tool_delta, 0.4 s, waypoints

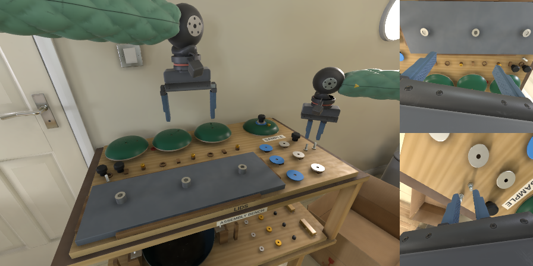R 419 362 617, 0 100 0, -90 0 43, 26. L -34 192 465, 0 100 -1, -100 0 -6, 110. Base. Camera 455, -2 47 88, 100 4 0

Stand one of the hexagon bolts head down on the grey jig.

R496509522499501517500 L500500500500500499500 B500500500
